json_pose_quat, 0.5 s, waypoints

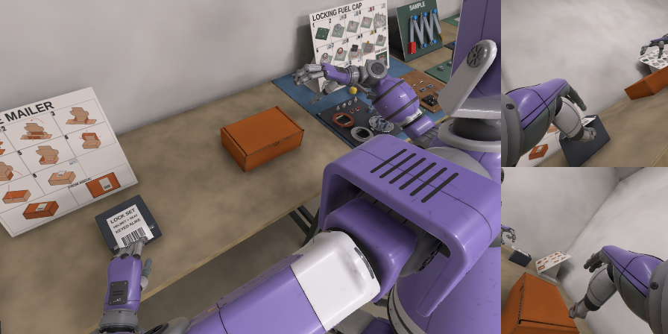R 535 -136 1012, 36 69 -63, 26 57 78, 84, tips 15 -2 124, 21 96 126, 4 96 125, -12 97 121. L 364 486 915, 67 -43 -61, -56 25 -79, 26, tips 15 -17 124, 16 -73 126, 6 -43 74, -10 -40 66. Base. Camera 37 446 1520, 51 -38 -77, -57 -82 3
{"right": {"position": [0.535, -0.136, 1.012], "rotation": [0.110, 0.200, 0.879, 0.419], "gripper": 0.084, "thumb": [0.015, -0.002, 0.124], "index": [0.021, 0.096, 0.126], "middle": [0.004, 0.096, 0.125], "ring": [-0.012, 0.097, 0.121]}, "left": {"position": [0.364, 0.486, 0.915], "rotation": [0.195, -0.464, 0.767, -0.397], "gripper": 0.026, "thumb": [0.015, -0.017, 0.124], "index": [0.016, -0.073, 0.126], "middle": [0.006, -0.043, 0.074], "ring": [-0.010, -0.040, 0.066]}, "base": [0.000, 0.000, 0.000]}

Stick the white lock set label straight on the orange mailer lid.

{"right": {"rotation": [0.111, 0.201, 0.882, 0.411], "thumb": [0.015, -0.003, 0.124], "middle": [0.004, 0.097, 0.125]}, "left": {"position": [0.345, 0.542, 0.901], "rotation": [0.261, -0.450, 0.741, -0.424], "gripper": 0.018, "thumb": [0.015, -0.024, 0.124], "index": [0.015, -0.069, 0.125], "middle": [0.006, -0.044, 0.074], "ring": [-0.010, -0.041, 0.067]}}
